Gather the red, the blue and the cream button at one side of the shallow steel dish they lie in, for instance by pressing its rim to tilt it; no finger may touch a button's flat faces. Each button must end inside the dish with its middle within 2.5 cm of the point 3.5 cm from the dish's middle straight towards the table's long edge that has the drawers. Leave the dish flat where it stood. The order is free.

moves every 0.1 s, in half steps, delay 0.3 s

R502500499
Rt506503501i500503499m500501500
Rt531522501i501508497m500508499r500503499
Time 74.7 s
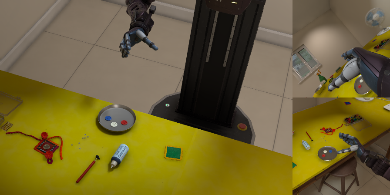C542 R511728557545500411413479456081t513490603i518589604m503590605r489590602l476588586e510753669

Rt549548489i503521488m500521494r499511496l498504498
Rt543570472i504527481m500528489r497524487l495508494
Rt511576460i504523481m500526486r496526483l492513488
Rt490555468i502514486m500519486l492512488
Rt482529483i501504496m500508493r499507493l495506493
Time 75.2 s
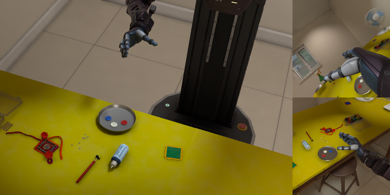C542 R511728557545499411413479456078t542508604i519597601m503598604r489594601l476588585e510753669

Ri500499500m501502498l497503497
Ri499483510m501490507r500496503l499500499
Rt501498501i498464511m501470512r501481511l501494503
Rt504496503i498456502m500455507r502464510l504477508
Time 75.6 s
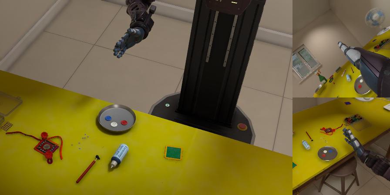C542 R511728557545499411413479456027t554583564i522619584m503626588r486619585l468599576e510753669

Rt504495503i498467495m500459500r503460503l505464502
Rt503497501m500473493r502468495l504469497
Rt502499500i500494497r501483495
Rt501500500i500498499
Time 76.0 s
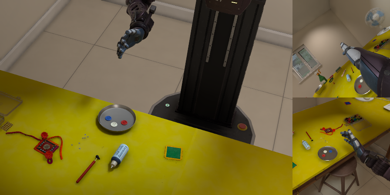C542 R511728557545499411413479456000t551583565i520584595m504597600r487600595l469591582e510753669

Rt500500501r500496498l501497497
R501504496502502506500
R500510492506502511500l500498498
R498518486510504520500
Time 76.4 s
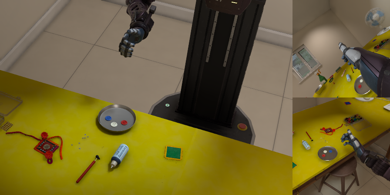C542 R511728557545499411413479456000t555581566i519568588m504571593r489568591l473560579e510753669

R496524480515508529500
R497528478517510534500
R499530477518510536500
R499534477518508536500
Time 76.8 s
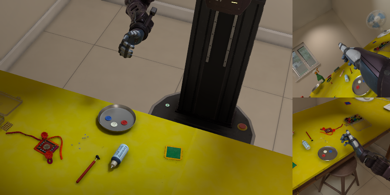C542 R511730555543506410414475457000t554581567i519568588m504570593r489566589l474558576e508753668

R497534478518508536500
R498534480518508536500e481492479
R498534482518508536500e483494478
R500532481518508536500e488496476
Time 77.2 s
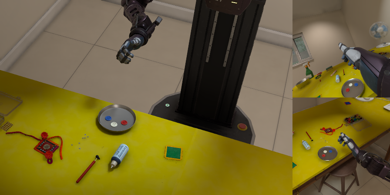C542 R510738550532529410420457458000t554581567i519568588m504570593r489566589l474558576e504752663

R500534481518510536500e495500477
R500534481518510536500e497502476
R500536481517508534500e499506475
R501536483517508534500e503508476
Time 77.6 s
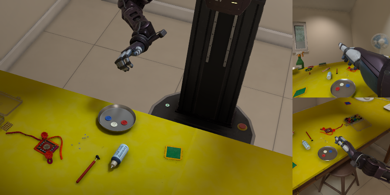C542 R509744547519544412429444457000t554581567i519568588m504570593r489566589l474558576e502751660

R501538483518508536500e505508477
R502538485518510536500e509510476
R502536485518510536500
R502538487518508536500
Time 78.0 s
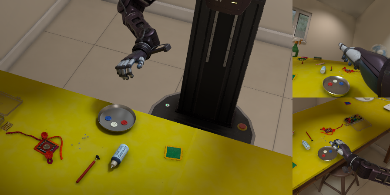C542 R508752543501557418442434453000t554581567i519568588m504570593r489566589l474558576e502752655

R502538485518508536500
R502536487517508533500
R503530489513508527500
R502524493511506522500
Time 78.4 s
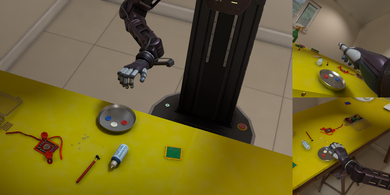C542 R507760541480564426457426448000t554581567i519568588m504570593r489566589l474558576e505755649

R503518495507504517500
R503512497505502509500
hold
hold
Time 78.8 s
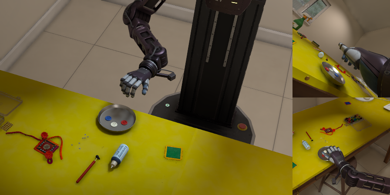C542 R507767539463565434469424443000t554581567i519568588m504570593r489566589l474558576e508757646

hold
R498514507
R496528514e498498515
R497538516
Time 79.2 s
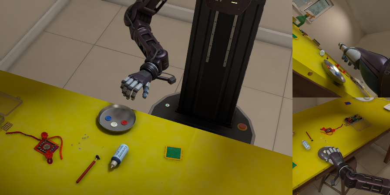C542 R507768538460565436471424441000t554581567i519568588m504570593r489566589l474558576e509758645

R497538511
R500538506
R501532502
R502524499
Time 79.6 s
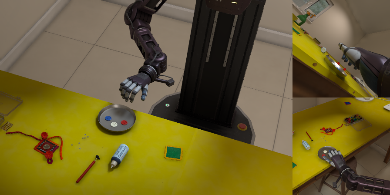C542 R506774541460565436471424441000t554581567i519568588m504570593r489566589l474558576e509758647

R502516499
R502510499
R501506502
R501506502501496502500
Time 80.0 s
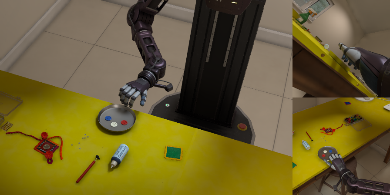C542 R506780541460565436471424441000t554581567i519568588m504570593r489566589l474558576e512759648

R499506504501492502500
R494506508500484500500
R490504509500478500500
R488504508500476500500
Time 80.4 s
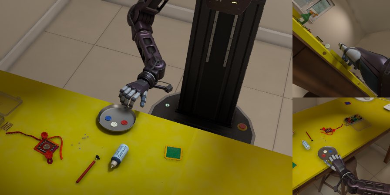C542 R506781541460565435473424441000t554581567i519568588m504572593r489566589l474558576e512759648

R490506507502478499500m500498500
R495508506502484499500
R501508504
Rm500497500
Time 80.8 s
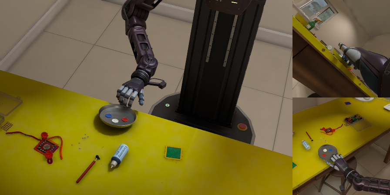C542 R504782543470565430482424438000t554581567i519567588m504572593r489566589l474558576e506756652

R504504501
hold
R502502499
hold
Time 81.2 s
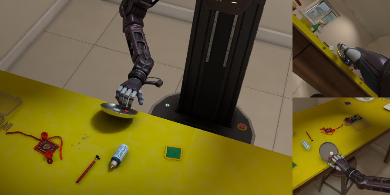C542 R504783544474565429485424436000t554581567i519567588m504572593r489566589l474558576e504754653

Rm500496500
hold
hold
R501498497
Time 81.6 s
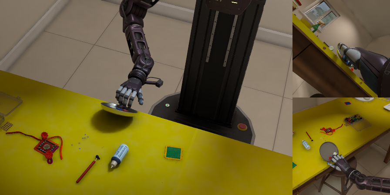C542 R504783544474565429485424436000t554581567i519567588m504572593r489566589l474558576e504754653

R498494494m500496499
R498492492
R498492494
R500492494
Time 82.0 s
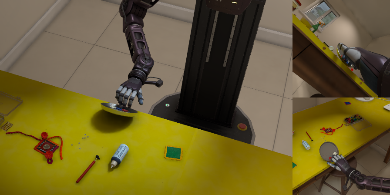C542 R504783544474565429485424436000t554581567i519567588m504571594r489566589l474558576e504754653

R498492494
R501492496e491494497
R502490499m500499500
R502484499
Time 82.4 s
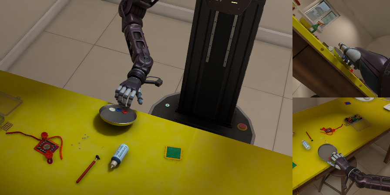C542 R503781543474565429485424436000t554581567i519567588m504569593r489565589l474558576e503753652

R503474501m500501500
R507458508m500502500
R512446517
R515432527
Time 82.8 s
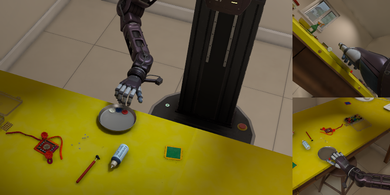C542 R503779542474565429485425436000t554581567i519567588m504568593r489566589l474558576e502752652

R518428532e466464519
R521432533e470466518
R520444529e476472516
R516460524e485480513
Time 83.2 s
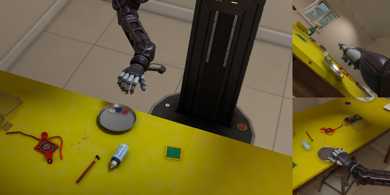C542 R506765548474565429485425436000t554581567i519567588m504570593r489566589l474558576e495746656

R512472517e490486509
R507486508e495492506
Re498498501
hold
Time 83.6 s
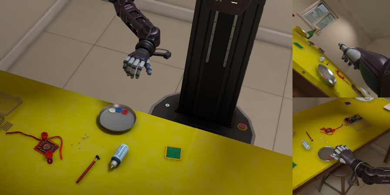C542 R509757553474565429485425436000t554581567i519567588m504570593r489566589l474558576e492742658

hold
R502498499
R497508490
R485524473
R480540462500502500500
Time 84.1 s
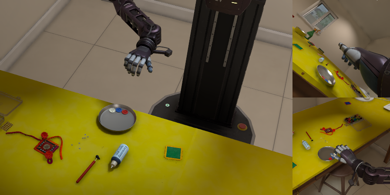C542 R509756553474565429485424436000t554581567i519567588m504570593r489566589l474558576e491741659

R480546464
R485550473
R489552478e521522487
R493552485e522520491
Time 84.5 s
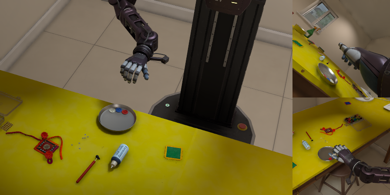C542 R506761548473565429484424436000t554581567i519567588m504570593r489566589l474558576e493744656

R494550489e525522494
R498548494500502500500e524522497
R499542496
R501532497
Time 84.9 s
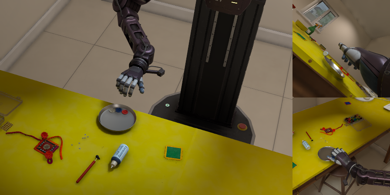C542 R504772544473565429484424437000t554581567i519567588m504570593r489566589l474558576e498749653

R502520499
R500510500
R500506500
R503506501500502500500
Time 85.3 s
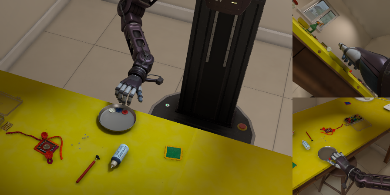C542 R503780543473565429484424437000t554581567i519567588m504570593r489566589l474558576e503753653

R504506501500504500500
R510504499500512500500
R515504495500524500500
R518504490500532500500
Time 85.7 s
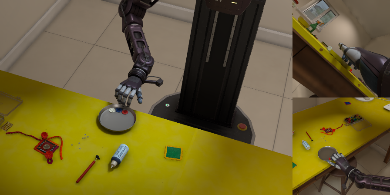C542 R503781543472565429483424437000t554581567i519567588m504571593r489566589l474558576e503754653

R517502488500536500500
R513500489500530500500m501498501
hold
R503498495
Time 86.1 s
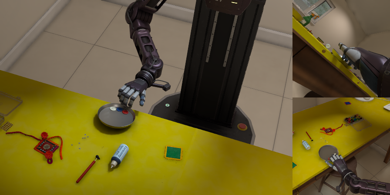C542 R505782542460565435473424441000t554581567i519567588m504572593r489566589l474558576e510758650

R501496496
R501494496m500497499
R501492497
R502486499
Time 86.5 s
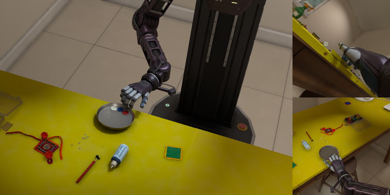C542 R506781541454565439467424444000t554581567i519567588m505572594r489565589l474558576e517762647

R503480501m499500500
R504468505m499501500e485492505
R504452513m500502500e480488509
R509438522
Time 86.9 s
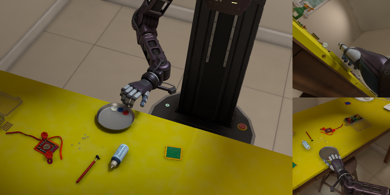C542 R506779541454565439467424444000t554581567i519567588m505569593r489565589l474558576e516762646

R512428532
R513428536
R513438536
R512452530
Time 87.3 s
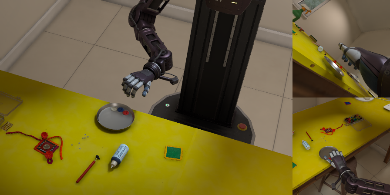C542 R507769544454565439467424444000t554581567i519567588m504571593r489566589l474558576e513760648

R509466522e488492510
R507480515
hold
R503498501
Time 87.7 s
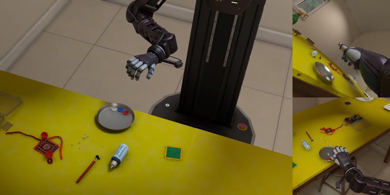C542 R510757551454565439467424444000t554581567i519567588m504571593r489566589l474558576e511758653

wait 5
R503498497
hold
R502500499
hold
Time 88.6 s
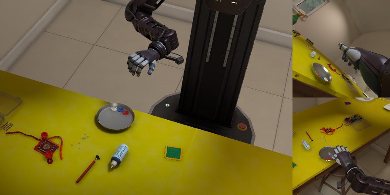C542 R510756553454565439467424444000t554581567i519567588m504571593r489566589l474558576e510757653

hold
R494516481
R488534462
R484546457
